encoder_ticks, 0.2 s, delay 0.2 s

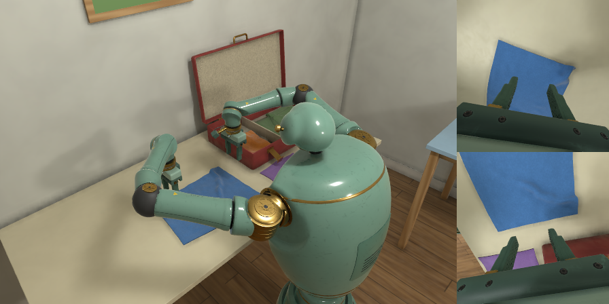R joints 118 17 -106 84 -103 97 -57, 541 -62 171, 1 -1 -100, 100 1 1, 55. L joints 117 48 -105 96 132 -105 -10, 535 269 168, 1 1 -100, 100 1 1, 54. Torso joints 257. Base. Camera -373 741 1037, 63 -53 -57, -67 -74 -4
3386,2237,844,3001,871,3157,1405,55,3377,2592,858,3136,3552,858,1933,54,257,0,0,2048

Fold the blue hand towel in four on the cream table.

3374,2233,841,2997,867,3147,1410,55,3361,2589,861,3127,3539,867,1918,54,257,0,0,2048
